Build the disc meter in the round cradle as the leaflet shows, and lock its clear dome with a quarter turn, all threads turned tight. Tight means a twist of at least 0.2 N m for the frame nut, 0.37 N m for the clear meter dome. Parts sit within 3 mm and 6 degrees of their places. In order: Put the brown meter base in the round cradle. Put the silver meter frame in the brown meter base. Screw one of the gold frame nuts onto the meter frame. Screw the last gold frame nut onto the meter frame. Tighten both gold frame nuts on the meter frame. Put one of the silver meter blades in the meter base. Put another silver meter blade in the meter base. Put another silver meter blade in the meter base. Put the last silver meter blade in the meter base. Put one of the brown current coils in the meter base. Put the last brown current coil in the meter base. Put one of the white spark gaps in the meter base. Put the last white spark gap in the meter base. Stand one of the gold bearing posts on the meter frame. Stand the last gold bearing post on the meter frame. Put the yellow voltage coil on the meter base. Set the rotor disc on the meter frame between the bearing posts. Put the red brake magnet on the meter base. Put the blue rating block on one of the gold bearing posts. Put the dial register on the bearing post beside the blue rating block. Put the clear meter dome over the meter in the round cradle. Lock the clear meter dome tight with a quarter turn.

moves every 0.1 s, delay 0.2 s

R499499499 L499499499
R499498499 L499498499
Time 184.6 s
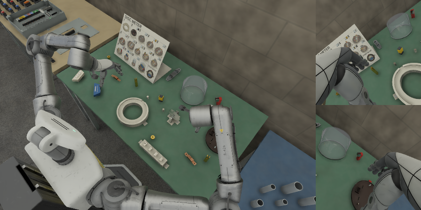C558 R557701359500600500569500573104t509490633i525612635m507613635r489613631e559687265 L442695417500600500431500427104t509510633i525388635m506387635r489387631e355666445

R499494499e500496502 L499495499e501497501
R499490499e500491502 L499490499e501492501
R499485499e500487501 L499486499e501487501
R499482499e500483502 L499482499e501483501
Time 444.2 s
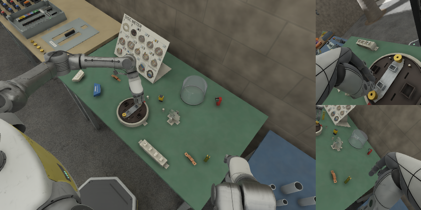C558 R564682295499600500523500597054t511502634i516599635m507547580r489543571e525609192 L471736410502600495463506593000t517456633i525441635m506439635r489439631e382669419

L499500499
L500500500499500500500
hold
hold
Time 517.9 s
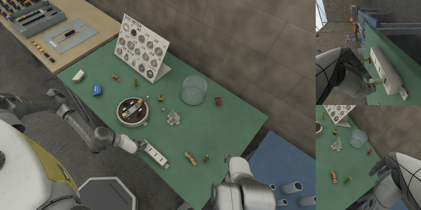C558 R564682295500600500523500597054t511502634i516599635m507547580r489543571e525610192 L484742348560560552431506572000t517460634i517437636m507452571r489455562e368709392

L499505500
L499504500
L498504500
L498505500
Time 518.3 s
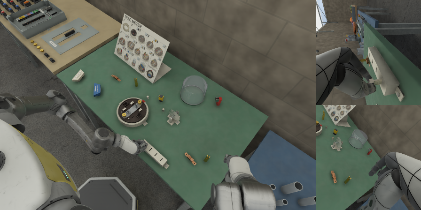C558 R564682295500600500523500597054t511502634i516599635m507547580r489543571e525610192 L484745348560560552431506572000t517460634i517437636m507452571r489455562e367710391

L499505500
L499504500
L499504500
L498504500
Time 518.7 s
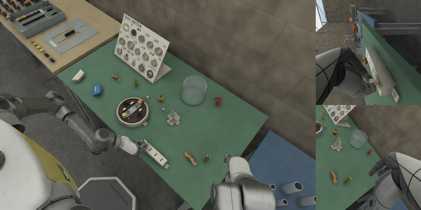C558 R564682295500600500523500597054t511502634i516599635m507547580r489543571e525610192 L484747348560560552431506572000t517460634i517437636m507452571r489455562e367711389

L498503500
hold
hold
Lt501495499i501505499r500500501
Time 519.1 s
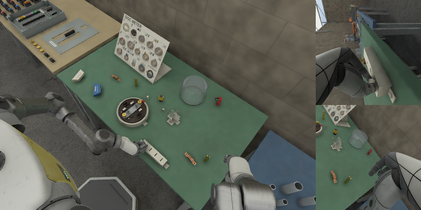C558 R564682295500600500523500597054t511502634i516599635m507547580r489543571e525610192 L484749348560560552431506572000t517460634i517437636m507452571r489455562e366712388

Lt500498500i500502500
Lt500501500i500499500r500500499
L499499500r500500499
Li500499499
Lt500501500
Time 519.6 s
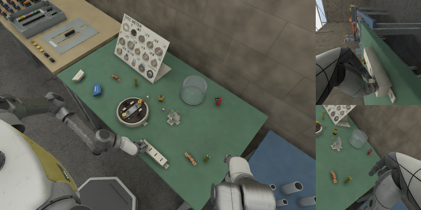C558 R564682295500600500523500597054t511502634i516599635m507547580r489543571e525610192 L484749348560560552431506572002t517461635i517435636m507452571r489455563e366712388

Lt499503500i499497500
Lt499506499i499495500m500500502r500501503
Lm500502504r500501506
Li500498500m500501503r500501506
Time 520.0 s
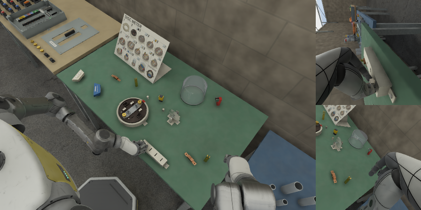C558 R564682295500600500523500597054t511502634i516599635m507547580r489543571e525610192 L484749348560560552431506572004t516463635i517434635m507452571r489455562e366712388

L498498499t500501500m499500502r500501505
L495494496m499500502r500501503
L491490494r500500502
L489489492m500500502
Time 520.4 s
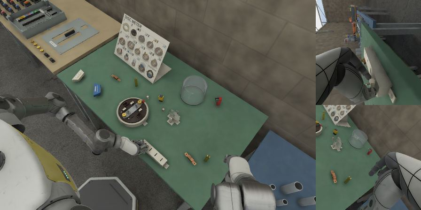C558 R564682295500600500523500597054t511502634i516599635m507547580r489543571e525610192 L484749348560560552431506572011t516468634i517430635m507453574r489456569e366712388

L489489492m500500502r500500501
L490488492m500500502e500498502
L490489493m500500502e501498502
L494493495m500500502e501499501
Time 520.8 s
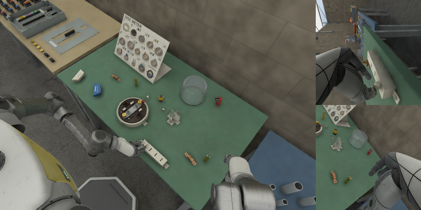C558 R564682295500600500523500597054t511502634i516599635m507547580r489543571e525610192 L481745345560560552431506572010t516468634i517430636m507453577r489456571e364711389

Lm500500502
Lm500500502
hold
L499499501t500499500i500502500
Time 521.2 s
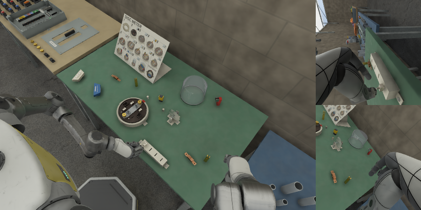C558 R564682295500600500523500597054t511502634i516599635m507547580r489543571e525610192 L479742343560560552431506572010t516468634i517430636m507453579r489457571e364711389

L500494502496500505500t500498499i500503499
L502490503492500510500t501493498i501507498m500500498r500500498
L505490505489500513500t500501500i500501500m500499500r500500501
L506493506488500514500t500498500i500503500m500500499r500500499
L507494506488500514500t500495499i501506498m500500497r500499498
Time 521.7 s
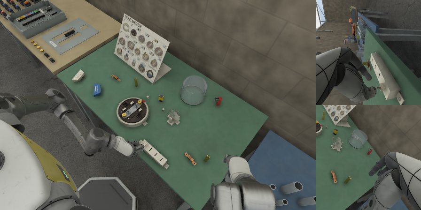C558 R564682295500600500523500597054t511502634i516599635m507547580r489543571e525610192 L479740343556567549431505572006t516465633i517434635m507453580r489457571e368708393

L507494507488500514500t501489497i502511496r500500497
L507495507488500514500t499503501i499497501m500500502r500500502
L507497507487500514500i498492503m500500502
L507498508487500514500i498491503m500500502
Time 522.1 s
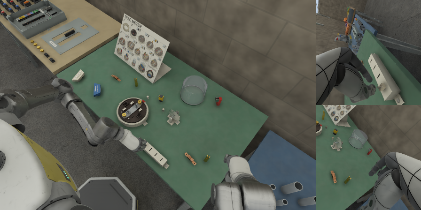C558 R564682295500600500523500597054t511502634i516599635m507547580r489543571e525610192 L482739346540585535430503571000t517460632i518441633m507453577r489456569e378697402

L507498508488500514500m500500501
L507499507488500514500
L507501507487500514500
L505504506488500513500
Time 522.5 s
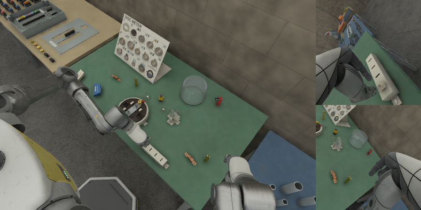C558 R564682295500600500523500597054t511502634i516599635m507547580r489543571e525610192 L485739348521596519430501571007t516466634i517433635m507453579r489457572e388684410

L503506505490500511500e520476505
L501504502494500507500
hold
hold
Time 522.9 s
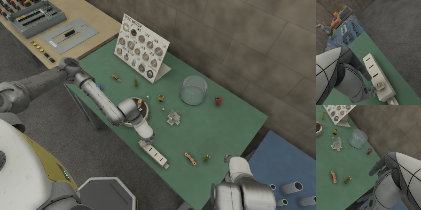C558 R564682295500600500523500597054t511502634i516599635m507547580r489543571e525609192 L487741350502600502430500571008t516466634i516433636m507453580r489456572e396673414

hold
L497504499
L496509497
L496512497
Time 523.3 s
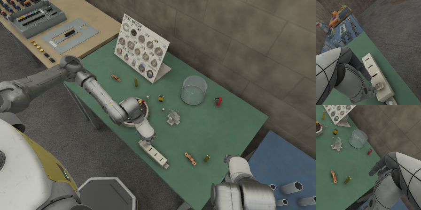C558 R564682295500600500523500597054t511502634i516599635m507547580r489543571e525609192 L487741350500600500430500571008t516466634i516433636m507453580r489456572e397672414

L497512498
L497511499
L498509500
hold
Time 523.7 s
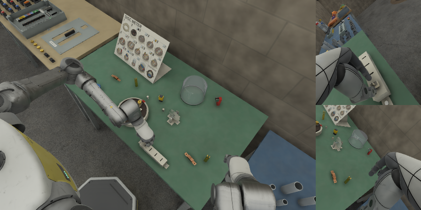C558 R564682295500600500523500597054t511502634i516599635m507547580r489543571e525609192 L486746349500600500430500571008t516466634i516433636m507453580r489456572e396675413

L499501500
hold
Lt500497500i500504500
Lt501496500i501505500
Lt501496500i501506500
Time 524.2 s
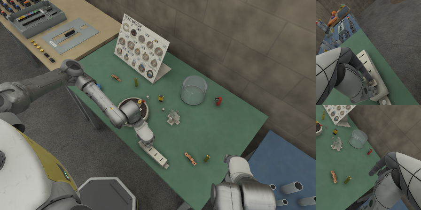C558 R564682295500600500523500597054t511502634i516599635m507547580r489543571e525609192 L486749349500600500430500571008t516466634i516433636m507453580r489456572e396677412

Lt501496500i501506500
Lt500499500i500502499
Lt500495498i501506497m500500499r500500499
Lt501490497i502510496m500500497r500500497
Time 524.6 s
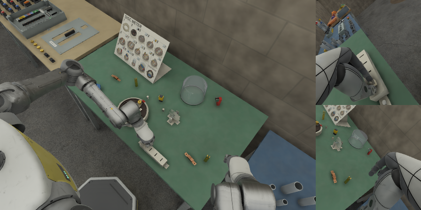C558 R564682295500600500523500597054t511502634i516599635m507547580r489543571e525609192 L486748349500600500430500571002t516463634i517437636m507453580r489456572e396677412

Lt501487496i502512496m500500496
Lt501488496r500500497
Lt501489497i502512496m500500497r500500497
Lt501489497m500500497r500500497
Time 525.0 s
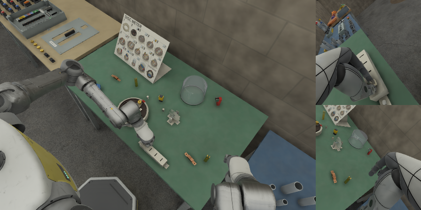C558 R564682295500600500523500597054t511502634i516599635m507547580r489543571e525609192 L486749349500600500430500571000t517462634i518438635m507453577r489456569e396677412

Lt501489497m500500497r500500497
L498495500t501489496m500500497r500500497
L498487500t501489496m500500497r500499497
L499480500
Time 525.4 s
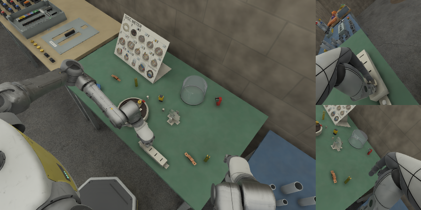C558 R564682295500600500523500597054t511502634i516599635m507547580r489543571e525609192 L486748349500600500430500571000t517462634i518438635m507453574r489456566e396677412

L499477500t501489497m500500497r500499497
L498482500
L498491499
Lt501489496m500499498r499498499
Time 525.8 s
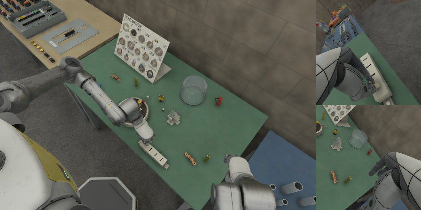C558 R564682295500600500523500597054t511502634i516599635m507547580r489543571e525609192 L486741349500600501429500571000t517462634i518439635m507453570r489455562e396673414

hold
hold
L494497509
L490496518
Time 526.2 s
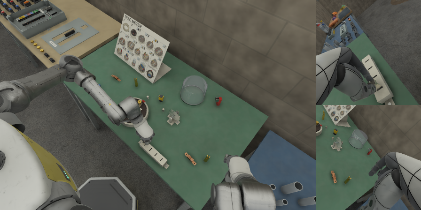C558 R564682295500600500523500597054t511502634i516599635m507547580r489543571e525609192 L486739349500600500430500571000t517462634i518439635m507452568r489454560e397672414

L485494528500499499500
L481493536499498499500
L479493541499497500500
L479493543500497500500
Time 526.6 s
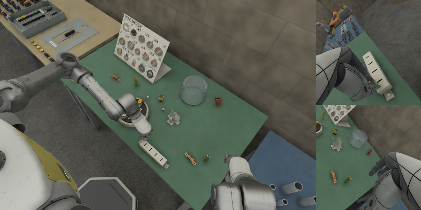C558 R564682295499600500523500597054t511502634i516599635m507547580r489543571e525609192 L483738356500600501429500571000t517462634i518439635m507452567r488453560e391668417

L479494541500497500500
L481495538
L483497534500498500500
L485499529500498500500
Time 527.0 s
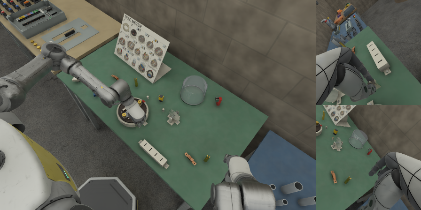C558 R564682295500600500523500597054t511502634i516599635m507547580r489543571e525609192 L474736374501600500426501567000t517462634i518439635m507452567r488453560e378660423

L487502523
L490504519500499500500
L492506514e496497501
L494507509e499500500
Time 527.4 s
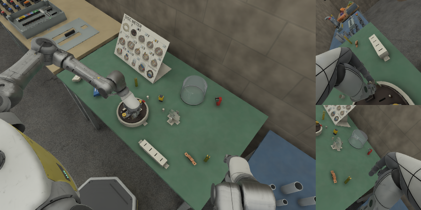C558 R564682295500600500523500597054t511502634i516599635m507547580r489543571e525609192 L468735387501600499425501566000t517462634i518439635m507452567r488453560e370655425

L497505504e501501500
hold
hold
hold
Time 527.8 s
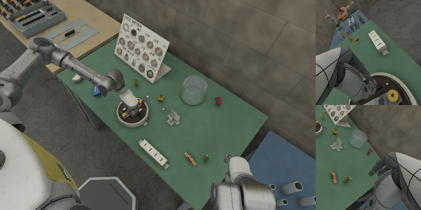C558 R564682295500600500523500597054t511502634i516599635m507547580r489543571e525609192 L466738392501600499424502565000t517462634i518439635m507452567r488453560e368654425

hold
L499502500
L499504500499499499500
L499505500
L498505500
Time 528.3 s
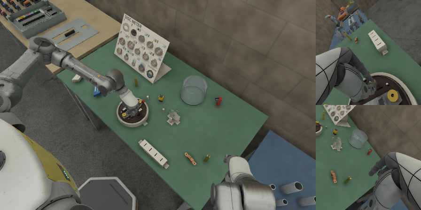C558 R564682295500600500523500597054t511502634i516599635m507547580r489543571e525609192 L466739392501600500424501565000t517462634i518439635m507452567r488453560e368655425

L498505500
L499504500
L499504500
L499505500
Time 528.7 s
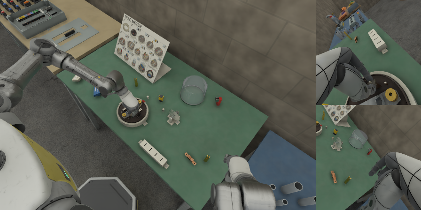C558 R564682295500600500523500597054t511502634i516599635m507547580r489543571e525610192 L466741392502600499424502565000t517462634i518439635m507452567r488453560e368656425

L498505499
L498504499
L499504500
L499505500t503489497i501512496
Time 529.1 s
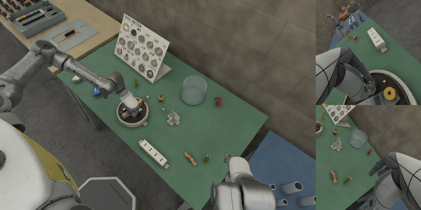C558 R564682295500600500523500597054t511502634i516599635m507547580r489543571e525610192 L466744392502600499424502565000t517462634i518439635m507452567r488453560e368658424

L499505500
L499504500t503489497
L498503500t503488497
Lt504488497
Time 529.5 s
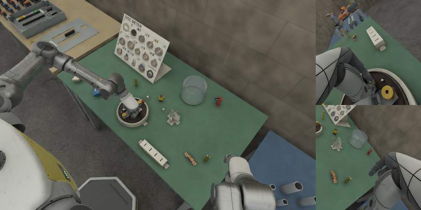C558 R564682295500600500523500597054t511502634i516599635m507547580r489543571e525610192 L466746392502600499424502565000t517462634i518439635m507452567r488453560e369659424

Lt504489496
L499499500t503489496
hold
hold
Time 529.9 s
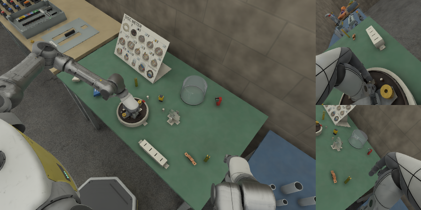C558 R564682295500600500523500597054t511502634i516599635m507547580r489543571e525610192 L466747392502600499424502565000t517461634i517438636m507452567r488453560e369660424

Lt502492498i501509497
Lt500498499i500503499
Lt500501500i500499500
hold
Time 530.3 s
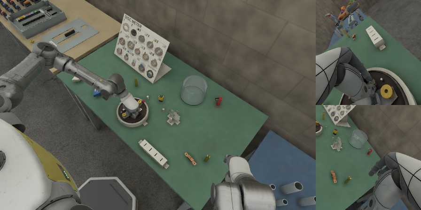C558 R564682295500600500523500597054t511502634i516599635m507547580r489543571e525610192 L466747392502600499424502565000t517462634i517438636m507452567r488453560e369660424

Lt500501500i500499500
Lt500502500
Lt499504500i499497499
Lt499505500i500497499
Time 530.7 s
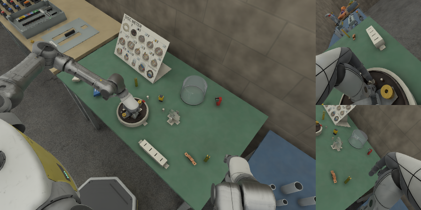C558 R564682295500600500523500597054t511502634i516599635m507547580r489543571e525610192 L466747392502600499424502565002t516462634i517436636m507452567r488453560e369660424

hold
Lt499506501
L498497500i500500501
L498489500t499506501
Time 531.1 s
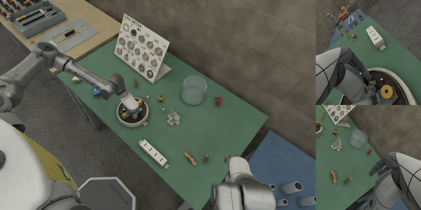C558 R564682295500600500523500597054t511502634i516599635m507547580r489543571e525610192 L466747392502600499424502565005t516463633i517433635m507452567r488453560e369660424

L497481501t498510501i499497500m500501503r500501503
L496479505m500501504r501503506
L494482510499497500500t500501501m500501509r501503507
L489488521499491500500t501497500m500499506r500502507
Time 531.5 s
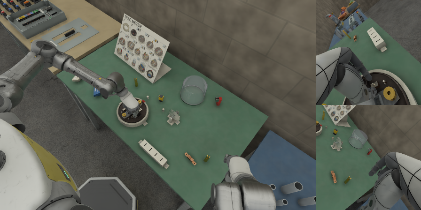C558 R564682295500600500523500597054t511502634i516599635m507547580r489543571e525610192 L466743392502600499424502564012t515470634i517432636m507452568r488454561e368657424

L484492533500485500500m500500504e476490501
L479496542500478500500m499500502r500500503e469493499
L477499547500472500500m499500502e467497497
L476501549501470500500m500500502e466505494
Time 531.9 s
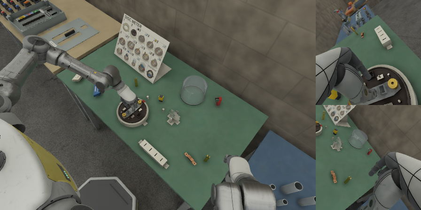C558 R565682295499600500523500597054t511502634i516599635m507547580r489543571e525609192 L462737401502600499416503554014t515470634i516429635m507453576r489457569e361653425

L476502550501470500500m500500502r500500501
L476504550500470500500m500500502
L476505550500469500500m500500502
L476505550501469501500
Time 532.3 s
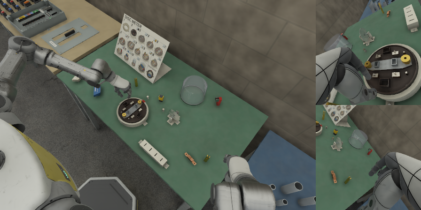C558 R564682295500600500523500597054t511502634i516599635m507547580r489543571e525609192 L453737422502600499401502515013t515470634i516429635m507453578r489457571e346653423

L477505550501470501500
L477505550501470500500
L477506550501470500500
L478508548501470501500
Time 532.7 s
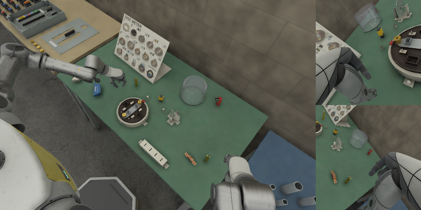C558 R564682295500600500523500597054t511502634i516599635m507547580r489543571e525610192 L443739444501600499405500470013t515470634i516429635m507453580r489457571e337659419

L479509545501472501500
L482511538501478500500
L486512530501484500500
L491512520501491501500e509509499
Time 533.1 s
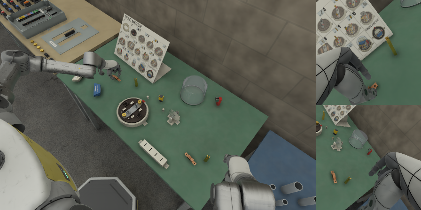C558 R564682295500600500523500597054t511502634i516599635m507547580r489543571e525610192 L434743465500600499426500433013t515470634i516429635m507453580r489457571e335667416

L494512511501496501500e508506500
L497507504
hold
hold
